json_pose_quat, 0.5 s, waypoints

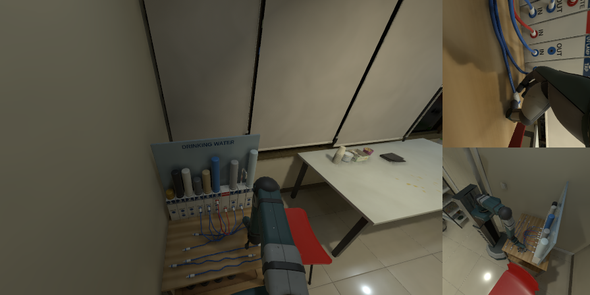R 539 -150 800, 25 -53 -81, 93 35 6, 11, tips 16 29 106, 17 66 108, 6 44 74. Camera 27 156 1775, 83 -16 -54, -19 -98 0
{"arm": {"position": [0.539, -0.150, 0.800], "rotation": [0.268, 0.549, 0.777, -0.153], "gripper": 0.011, "thumb": [0.016, 0.029, 0.106], "index": [0.017, 0.066, 0.108], "middle": [0.006, 0.044, 0.074]}}

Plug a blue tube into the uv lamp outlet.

{"arm": {"position": [0.540, -0.150, 0.799], "rotation": [0.269, 0.548, 0.777, -0.152], "gripper": 0.003, "thumb": [0.017, 0.033, 0.106], "index": [0.018, 0.057, 0.108], "middle": [0.006, 0.044, 0.073]}}
